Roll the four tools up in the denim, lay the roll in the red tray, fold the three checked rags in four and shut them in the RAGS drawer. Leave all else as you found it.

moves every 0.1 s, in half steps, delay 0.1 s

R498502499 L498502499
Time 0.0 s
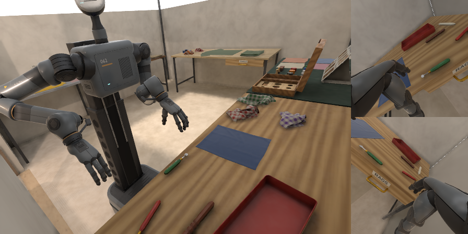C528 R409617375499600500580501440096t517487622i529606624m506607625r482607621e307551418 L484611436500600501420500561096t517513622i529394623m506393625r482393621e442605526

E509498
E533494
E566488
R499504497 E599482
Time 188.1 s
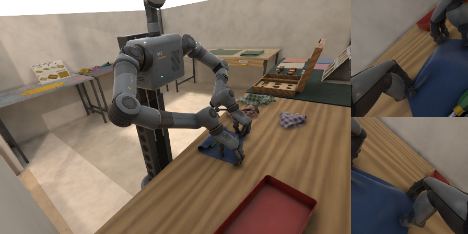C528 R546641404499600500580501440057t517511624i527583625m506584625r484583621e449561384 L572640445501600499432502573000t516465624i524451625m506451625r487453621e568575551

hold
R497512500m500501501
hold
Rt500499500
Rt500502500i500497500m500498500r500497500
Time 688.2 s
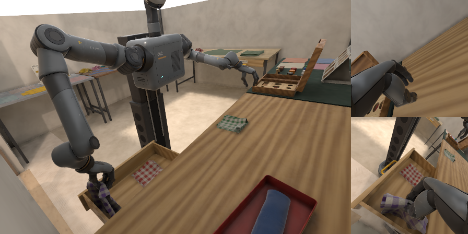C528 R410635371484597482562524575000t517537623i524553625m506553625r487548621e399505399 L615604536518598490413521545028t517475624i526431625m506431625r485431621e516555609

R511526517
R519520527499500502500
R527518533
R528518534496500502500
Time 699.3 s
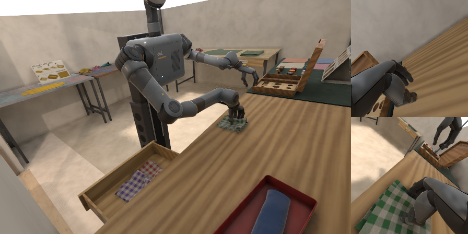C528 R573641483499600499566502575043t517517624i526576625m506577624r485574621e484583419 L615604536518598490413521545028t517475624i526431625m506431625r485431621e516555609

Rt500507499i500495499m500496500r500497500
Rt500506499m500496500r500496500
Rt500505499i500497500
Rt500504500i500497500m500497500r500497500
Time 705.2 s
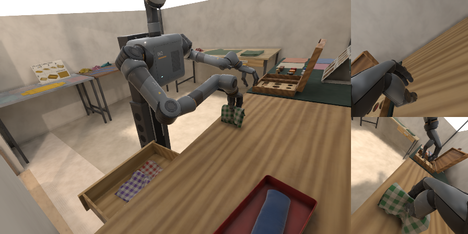C528 R569620480500600500566500575002t518541621i525559624m506559624r487555621e481579410 L615604537518598490413521545028t517475624i526431625m506431625r485431621e516555609

R442496430
R435498425
R434498426
R434498429
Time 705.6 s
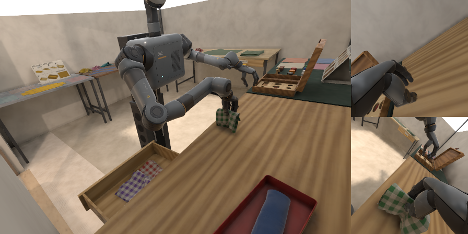C528 R558619466500600500566500575002t518541621i525559624m506559624r487555621e467579400 L615604536518598490413521545028t517475624i526431625m506431625r485431621e516555609

R432500432
R430500434
R430500434
R429500435
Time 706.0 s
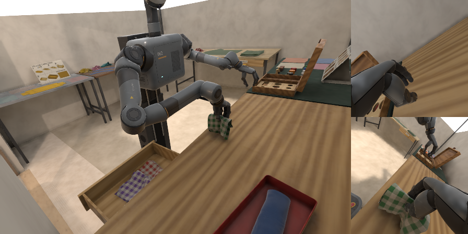C528 R543618451500600501566499575002t518541621i525559624m506559624r487555621e449575392 L615604536518598490413521545028t517475624i526431625m506431625r485431621e516555609

R429500438
R431500439
R431502439
R430502441
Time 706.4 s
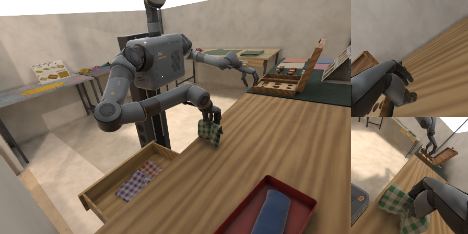C528 R528617437500600501566499575002t518541621i525559624m506559624r487555621e430565387 L615604536518598490413521545028t517475624i526431625m506431625r485431621e516555609

R428502442
R424504444
R420504446499500502500
R415504446
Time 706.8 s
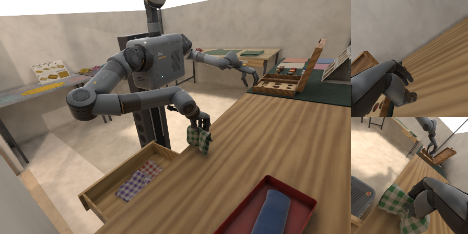C528 R512617425500600501566499575002t518541621i525559624m506559624r487555621e413550386 L615604536518598490413521545028t517475624i526431625m506431625r485431621e516555609

R411504451
R408506454499500502500
R407506458
R409506462500500503500
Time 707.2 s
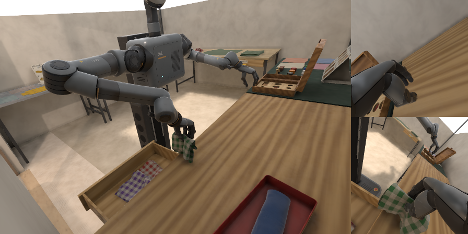C528 R493618414500600500566500575002t518541621i525559624m506559624r487555621e402525390 L615604536518598490413521545028t517475624i526431625m506431625r485431621e516555609

R411506466500502503500
R414506472
R417506477499500502500
R419508481
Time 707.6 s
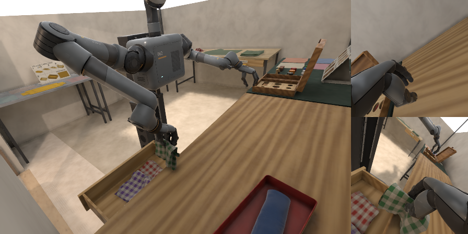C528 R473618406499600499567501574002t518541621i525559624m506559624r487555621e406501396 L615604536518598490413521545028t517475624i526431625m506431625r485431621e516555609

R419510487500500503500
R417516493
R417522496
R425528499499498502500
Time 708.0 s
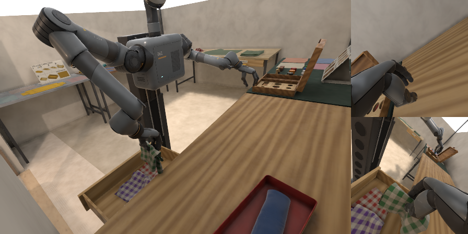C528 R455620403499600499568502574002t518541621i525559624m506559624r487555621e406494400 L615604536518598490413521545028t517475624i526431625m506431625r485431621e516555609

R433530501497498503500e485508506
R452532504
R471532507
R482534509
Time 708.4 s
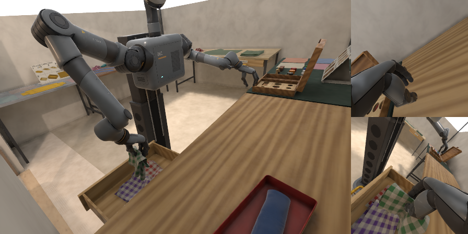C528 R441626404498600498567503574002t518540621i525559624m506559624r487555621e404496401 L615604536518598490413521545028t517475624i526431625m506431625r485431621e516555609

R489536507
R494540508m500495498
R496542507
R499546507
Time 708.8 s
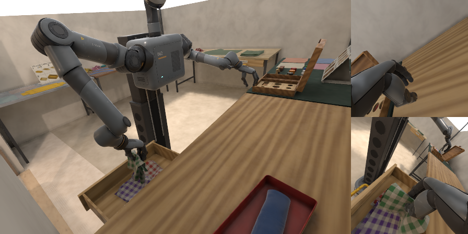C528 R438634405498600498567503574002t518540621i525559624m506559624r487555621e402502398 L615604536518598490413521545028t517475624i526431625m506431625r485431621e516555609

R501546508
R502538507
R503528505
R502516504500502500500
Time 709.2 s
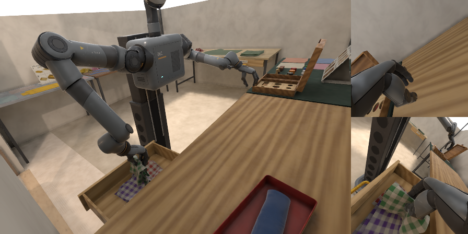C528 R438643407497600498567503574002t518540621i525559624m506559624r487555621e401510395 L615604536518598490413521545028t517475624i526431625m506431625r485431621e516555609

hold
R500502500
hold
hold
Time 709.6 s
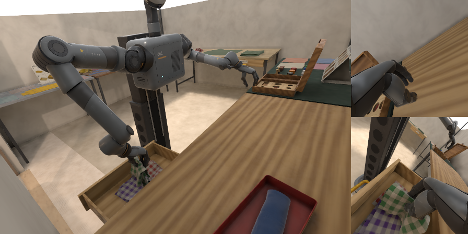C528 R439645407497600498567503574002t518540621i525559624m506559624r487555621e401512394 L615604536518598490413521545028t517475624i526431625m506431625r485431621e516555609

hold
hold
hold
R499506502496500505500
R500512503491500508500
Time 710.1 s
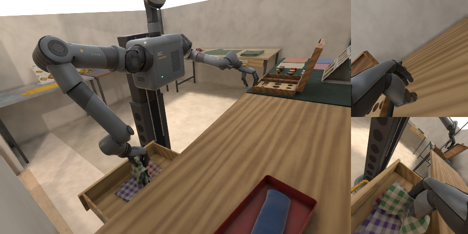C528 R439645407497600498567503574002t518540621i525559624m506559624r487555621e401512394 L615604536518598490413521545028t517475624i526431625m506431625r485431621e516555609

R500516506489498509500
R505518507489500509500
R509520508491500508500
R514520514492500506500
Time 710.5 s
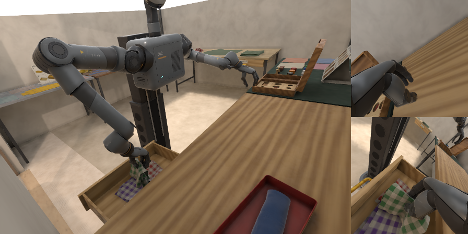C528 R438648408491599491566513574002t518540621i525559624m506559624r487555621e400514394 L615604536518598490413521545028t517475624i526431625m506431625r485431621e516555609

R517520520495500503500
R519520521496500502500
R517520520
R516520519
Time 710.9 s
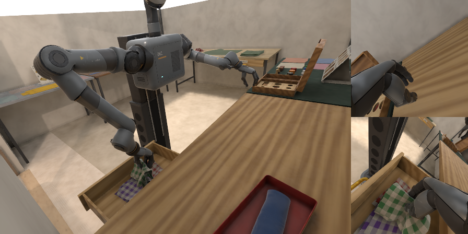C528 R442652412487598487566518573002t518540621i525559624m506559624r487555621e398519394 L615604536518598490413521545028t517475624i526431625m506431625r485431621e516555609

R514520517500500497500
R516520519504500495500
R514520517505500494500
R514518517505500494500
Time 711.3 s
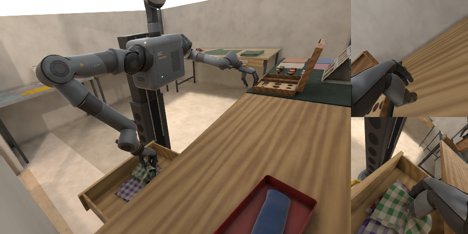C528 R445656416488599488566517573002t518540621i525559624m506559624r487555621e397526394 L615604536518598490413521545028t517475624i526431625m506431625r485431621e516555609

R514516517506500492500
R513516519508500494500
R513516516508500494500
R511514515509500492500
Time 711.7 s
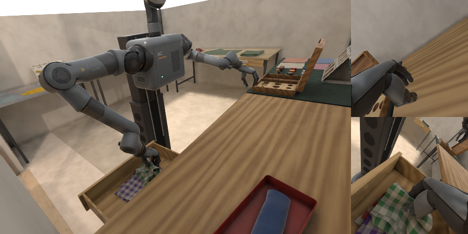C528 R448659419493599492567511574002t518540621i525559624m506559624r487555621e397531394 L615604536518598490413521545028t517475624i526431625m506431625r485431621e516555609

R505514510508500494500
R503514503507500495500
R500516500505500497500
R497516497503500497500
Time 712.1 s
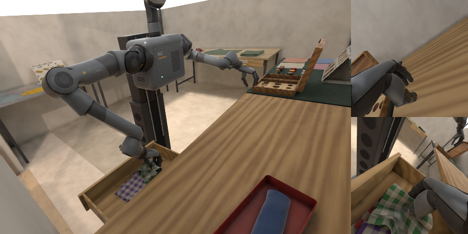C528 R450662422498600498567503574002t518540621i525559624m506559624r487555621e398535393 L615604536518598490413521545028t517475624i526431625m506431625r485431621e516555609

R497514497501500498500
R498510496
R500506497
hold
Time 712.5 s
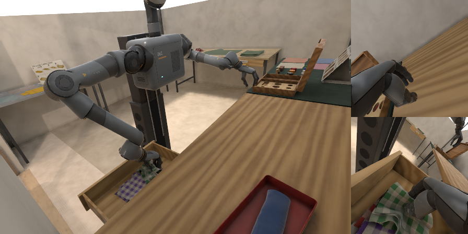C528 R450664422500600500567500574002t518540621i525559624m506559624r487555621e397537393 L615604536518598490413521545028t517475624i526431625m506431625r485431621e516555609

hold
hold
R498506499
R498512499
R500514500
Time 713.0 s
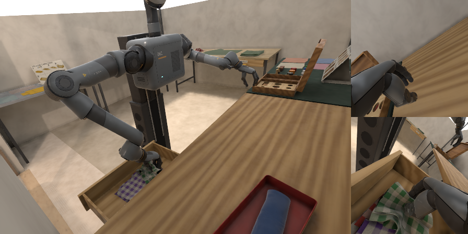C528 R450665421500600500567500574002t518540621i525559624m506559624r487555621e397537393 L615604536518598490413521545028t517475624i526431625m506431625r485431621e516555609

R500512500
R498508499
hold
hold
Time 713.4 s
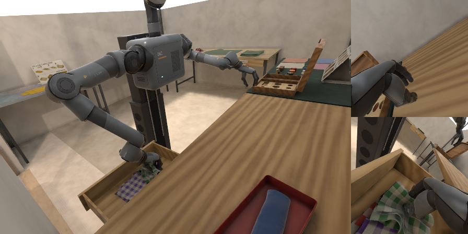C528 R450667421500600500567500574002t518541621i525559624m506559624r487555621e397539394 L615604536518598490413521545028t517475624i526431625m506431625r485431621e516555609

R502506501t501509497i499492497m500497499r500502500
R503504503t500494501i501505500m500508500r499511501
R503504505t499476503i502519501m500520501r498522501
R503504505t499471502i502523500r498524500
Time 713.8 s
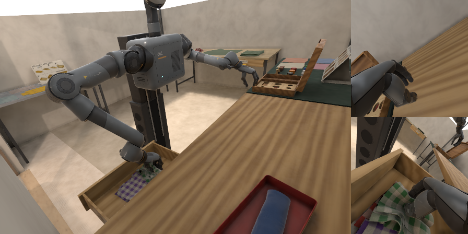C528 R450667422499600500567500574008t518538622i525561624m506563624r486561622e397539393 L615604536518598490413521545028t517475624i526431625m506431625r485431621e516555609

R506502505t499476501i502520500m500516500
R506502505t500485499r499508499
R506502505t500494500
R505502504t500499500i500501500
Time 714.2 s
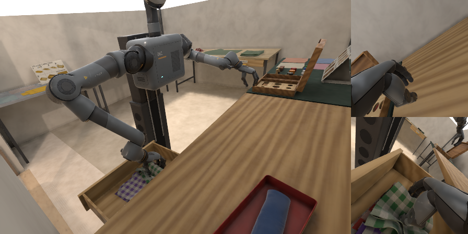C528 R451667423499600500567500574057t517510623i527584625m506582625r484582621e398540393 L615604536518598490413521545028t517475624i526431625m506431625r485431621e516555609

R503502505i500499500
R503502505
R503502505
R505502504
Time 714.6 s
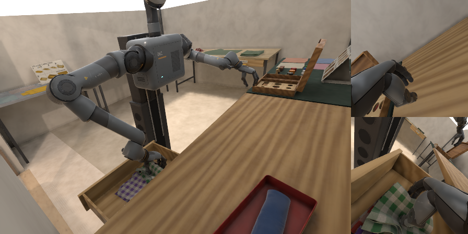C528 R452667424500600500567500574057t517510623i527583625m506583624r484583621e398540393 L615604536518598490413521545028t517475624i526431625m506431625r485431621e516555609

R505502504
R505502504
R505502504
R505502504
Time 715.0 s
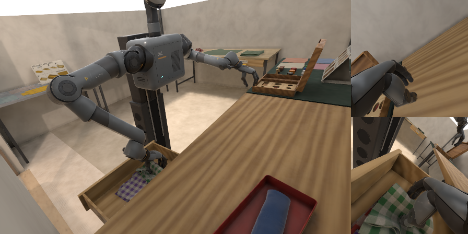C528 R453667425499600500567500574057t517510623i527583625m506583624r484583621e398541393 L615604536518598490413521545028t517475624i526431625m506431625r485431621e516555609

hold
R500502503
hold
hold
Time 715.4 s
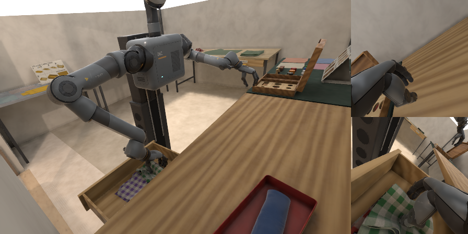C528 R453667425499600500567500574057t517510623i527583625m506583624r484583621e398541393 L615604536518598490413521545028t517475624i526431625m506431625r485431621e516555609

R500498500
R500492500
R500484500
R500478500
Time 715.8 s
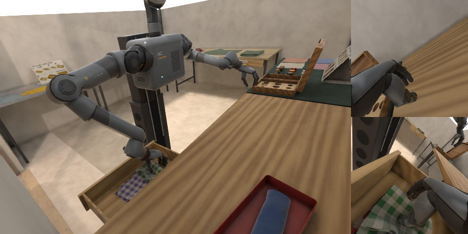C528 R453665425499600500567500574057t517510623i527583625m506583624r484583621e398540393 L615604536518598490413521545028t517475624i526431625m506431625r485431621e516555609

R500474500
R498470499
R498468499
R497468497
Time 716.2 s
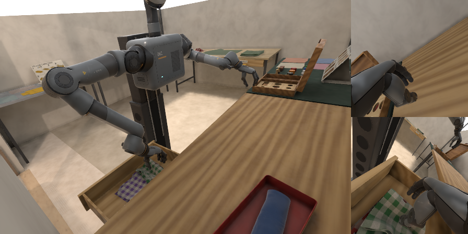C528 R453659425500600500567501574057t517510623i527583625m506583624r484583621e398534393 L615604536518598490413521545028t517475624i526431625m506431625r485431621e516555609

R494466492
R489464488
R483462483500502500500
R480460480
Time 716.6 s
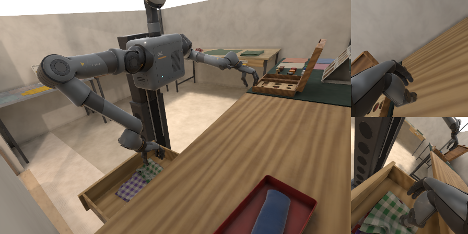C528 R451651423500600500567500574057t517510623i527583625m506583624r484583621e398525393 L615604536518598490413521545028t517475624i526431625m506431625r485431621e516555609

R483466486
R488476490503502500500
R494488492
R498498496
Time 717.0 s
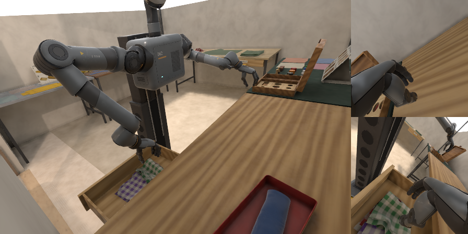C528 R448644420500600500569500573057t517510623i527583625m506583624r484583621e400515394 L615604536518598490413521545028t517475624i526431625m506431625r485431621e516555609

hold
hold
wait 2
R503514505500498500500
R509526511
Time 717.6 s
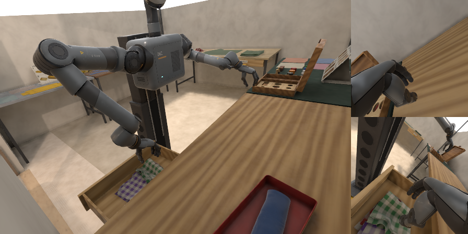C528 R448644420500600500568500573057t517510623i527583625m506583624r484583621e400514394 L615604536518598490413521545028t517475624i526431625m506431625r485431621e516555609

R514538514501496498500
R517546517501496498500
R513546516
R509540511500498500500
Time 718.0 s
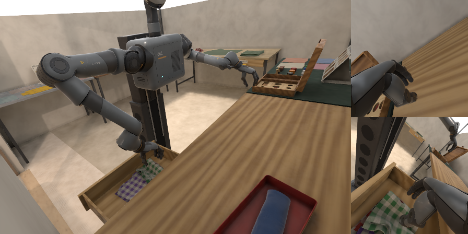C528 R451652424500600502567499575057t517510623i527583625m506583624r484583621e399524393 L615604536518598490413521545028t517475624i526431625m506431625r485431621e516555609

R505538504e505538494
R502534501
R500532500
R498530499
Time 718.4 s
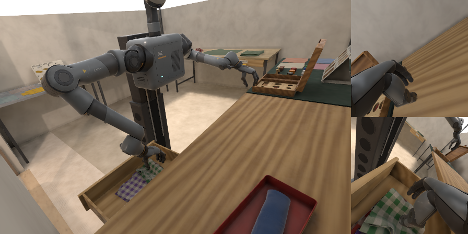C528 R452660424500600502566499575057t517510623i527583625m506583624r484583621e399533392 L615604536518598490413521545028t517475624i526431625m506431625r485431621e516554609

R498526499
R498522499
R498518499
R500512497
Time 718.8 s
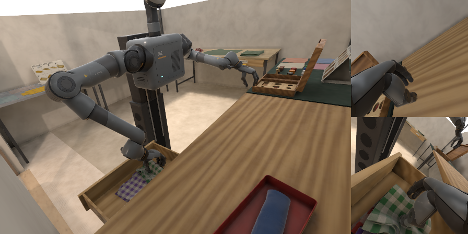C528 R451665424500600502566499575057t517510623i527583625m506583624r484583621e399538392 L615604536518598490413521545028t517475624i526431625m506431625r485431621e516555609

hold
hold
hold
R498502499501500498500t500505500i500495500m500495500r500495500
R498502499503500497500
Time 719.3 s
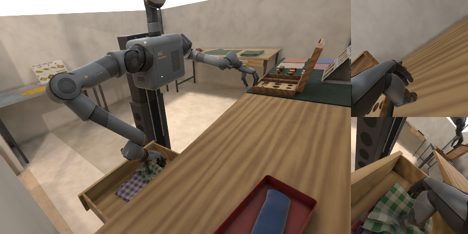C528 R451666424500600501566499575057t517510623i527583625m506583624r484583621e399539392 L615604536518598490413521545028t517475624i526431625m506431625r485431621e516555609

R497502497503500497500t500505500i500495500m500495500r500495500
R495502496504500495500t500501500i500499500m500499500r500496500
R494500495505500497500t500504500i500498500m500499500r500495500
R497500495505500497500t500501500i500498500m500498500r500499500
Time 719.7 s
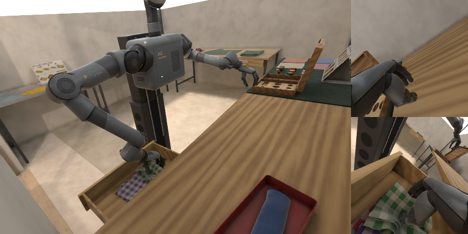C528 R451666423503600504566495575047t517515623i526578625m506578625r485577621e398540393 L615604536518598490413521545028t517475624i526431625m506431625r485431621e516554609

R497502495504500495500t500502500i500499500m500499500r500498500
R497502497t500505500i500496500m500498500r500497500
Rt500502500i500499500m500499500r500499500
Rt500505500i500497500m500498500r500497500
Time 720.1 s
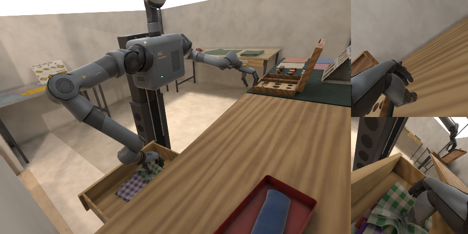C528 R450665423506600506566491575042t517518624i526576625m506577625r485573621e396540395 L615604536518598490413521545028t517475624i526431625m506431625r485431621e516555609

R500502500t500498500i500501500m500501500r500504500
Rm500501500
R500502500501500498500i500502500m500501500
R498502499504500498500
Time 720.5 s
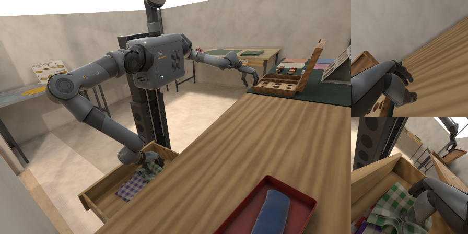C528 R450665423506600506566491575041t517518624i526575625m506576625r485576621e396540395 L615604536518598490413521545028t517475624i526431625m506431625r485431621e516555609

R497500500507500495500
R498500499511500491500
R498500499513500490500
R500498497515500489500
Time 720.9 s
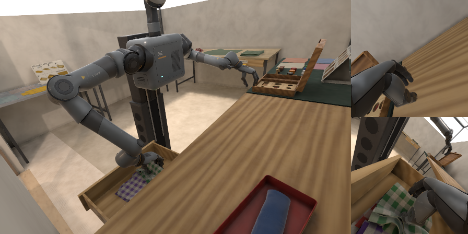C528 R450665423511599513565484574042t517518624i526576625m506576625r485577621e395542396 L615604536518598490413521545028t517475624i526431625m506431625r485431621e516554609

R498498496514500486500
R497498497514500486500
R497500497513500488500e489526517
R498500496513500488500e483528523
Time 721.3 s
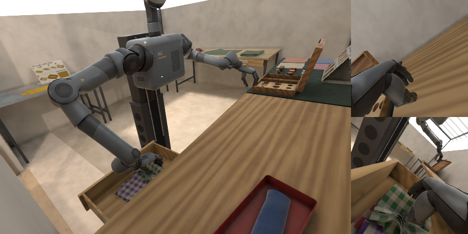C528 R450664422520595523563470572042t517518624i526576625m506576625r485577621e393545399 L615604536518598490413521545028t517475624i526431625m506431625r485431621e516554609

R495500496516500487500e482532527
R495498496516500487500e485534527
R497500495513500488500e488534527
R497500495513500488500e490534528
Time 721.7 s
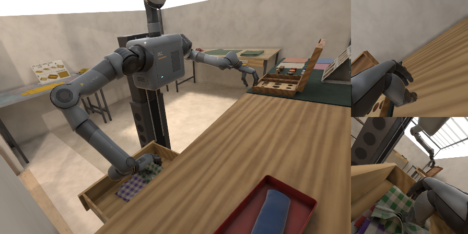C528 R450663422529590533559456567042t517518624i526576625m506576625r485577621e389552404 L615604536518598490413521545028t517475624i526431625m506431625r485431621e516555609

R497498497515500489500e492534528
R497498497512500492500
R497500497508500494500e497520516
R500502497504500495500
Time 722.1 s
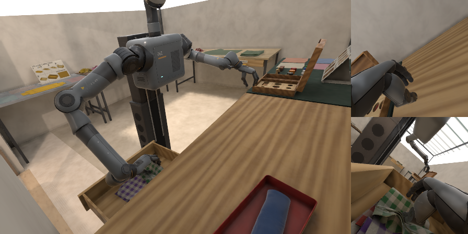C528 R449662421536584541555445563042t517518624i526576625m506576625r485577621e388559409 L615604536518598490413521545028t517475624i526431625m506431625r485431621e516555609

hold
hold
hold
R503494503496500505500
R505486504491500508500e484470500
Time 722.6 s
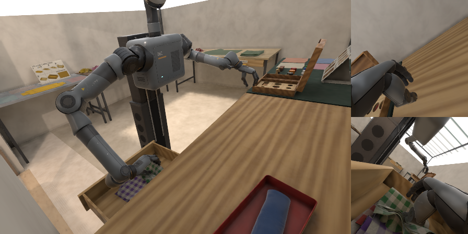C528 R449662421537583542555444562042t517518624i526576625m506576625r485577621e387561411 L615604536518598490413521545028t517475624i526431625m506431625r485431621e516555609

R506478508484500513500e479456500
R508478512480500517500e482444493
R511484515479500519500
R514494514479500519500
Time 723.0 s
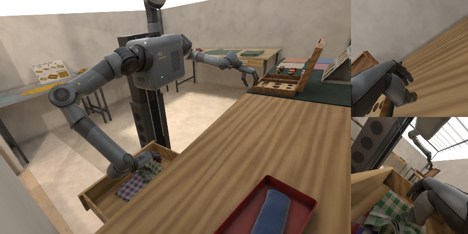C528 R450658422528590533559456568042t517518624i526576625m506576625r485577621e384552410 L615604536518598490413521545028t517475624i526431625m506431625r485431621e516555609

R514502517479500519500
R514506520479500519500
R514508517480500517500
R511510512481500516500
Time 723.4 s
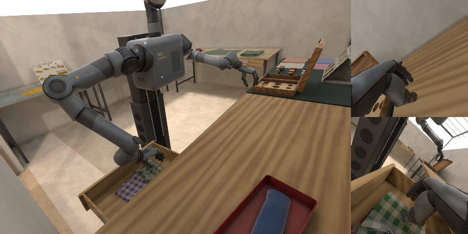C528 R453658426515597518564477573042t517518624i526576625m506576625r485577621e386543405 L615604536518598490413521545028t517475624i526431625m506431625r485431621e516555609

R505516507484500513500
R503518503488500508500
R502522501491500508500
R500526500492500506500
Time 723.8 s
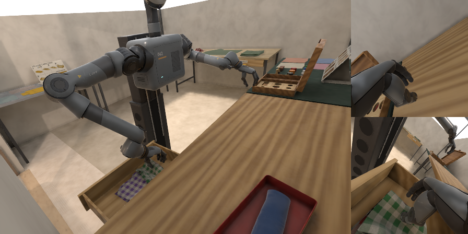C528 R454661427505600506565492575042t517518624i526576625m506576625r485577621e389541401 L615604536518598490413521545028t517475624i526431625m506431625r485431621e516555610

R500524500
R498520499499500502500
R498512499499500502500
hold
